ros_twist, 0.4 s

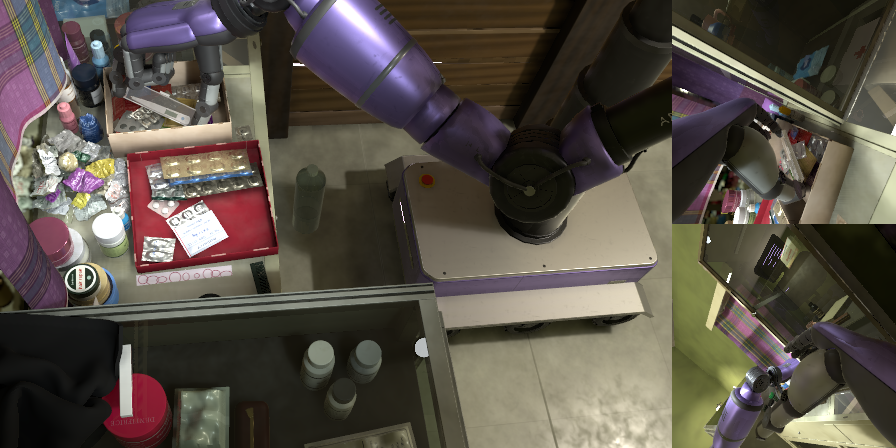R 663 -142 1184, 0 100 -7, 99 1 13, 168, tips 26 -18 216, 37 182 218, 7 183 219, -22 184 213, -49 181 180. L 938 90 913, 25 29 -92, -90 42 -11, 84, tips 25 -7 218, 26 -157 220, 11 -79 110, -18 -75 98, -39 -73 88. Camera 823 886 1893, -15 -47 -87, -99 12 10

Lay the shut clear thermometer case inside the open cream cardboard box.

right_twist: {linear: {x: 0.000, y: 0.000, z: 0.000}, angular: {x: 0.00, y: 0.00, z: 0.00}}
right_gripper: {position: 0.168}
right_thumb: {thumb_x: 0.000, thumb_y: 0.000, thumb_z: 0.000}
right_index: {index_x: 0.000, index_y: 0.000, index_z: 0.000}
right_middle: {middle_x: 0.000, middle_y: 0.000, middle_z: 0.000}
right_ring: {ring_x: 0.000, ring_y: 0.000, ring_z: 0.000}
right_little: {little_x: 0.000, little_y: 0.000, little_z: 0.000}
left_twist: {linear: {x: 0.000, y: -0.001, z: -0.011}, angular: {x: 0.00, y: 0.00, z: 0.00}}
left_gripper: {position: 0.069}
left_thumb: {thumb_x: 0.000, thumb_y: 0.000, thumb_z: 0.000}
left_index: {index_x: 0.000, index_y: 0.000, index_z: 0.000}
left_middle: {middle_x: 0.000, middle_y: 0.000, middle_z: 0.000}
left_ring: {ring_x: 0.000, ring_y: 0.000, ring_z: 0.000}
left_little: {little_x: 0.000, little_y: 0.000, little_z: 0.000}
